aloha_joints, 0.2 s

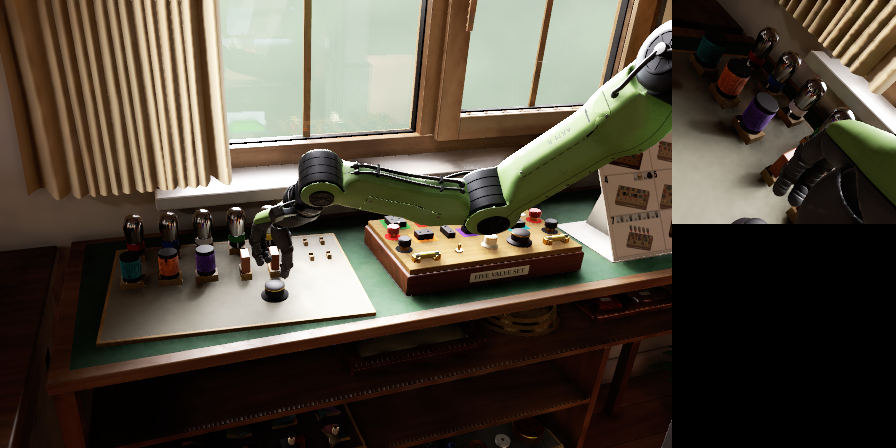R joints 21 36 84 -88 59, 526 -499 73, -1 -3 -100, 39 -92 3, 44, tips 15 17 124, 24 76 125, 6 77 126, -10 40 66. Torso joints 696. Base. Camera 719 368 569, -30 -85 -43, -95 32 3
[0.362, 0.622, 1.467, -1.533, 1.029, 0.46, 0.015, 0.017, 0.124, 0.024, 0.076, 0.125, 0.006, 0.077, 0.126, -0.010, 0.040, 0.066, 0.696, 0.000, 0.000, 0.000]

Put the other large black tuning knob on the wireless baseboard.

[0.357, 0.615, 1.457, -1.518, 1.044, 0.46, 0.015, 0.017, 0.124, 0.024, 0.076, 0.125, 0.006, 0.077, 0.125, -0.010, 0.040, 0.066, 0.696, 0.000, 0.000, 0.000]
